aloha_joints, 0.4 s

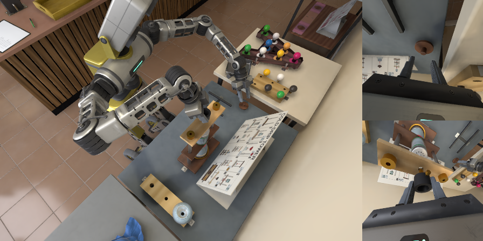R joints 126 38 -96 96 106 -83 34, 485 -122 1113, 38 18 -91, -43 90 0, 40. L joints 78 52 -95 78 92 -40 -11, 600 271 792, 48 -32 -82, 56 83 0, 41. Torso joints 331. Base. Camera 586 -487 1729, -23 43 -87, 90 44 -2
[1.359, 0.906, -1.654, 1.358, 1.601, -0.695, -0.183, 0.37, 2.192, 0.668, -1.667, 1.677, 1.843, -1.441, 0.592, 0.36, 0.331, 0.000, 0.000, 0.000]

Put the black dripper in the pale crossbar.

[1.359, 0.906, -1.654, 1.358, 1.601, -0.695, -0.183, 0.37, 2.177, 0.677, -1.672, 1.700, 1.827, -1.424, 0.605, 0.27, 0.331, 0.000, 0.000, 0.000]
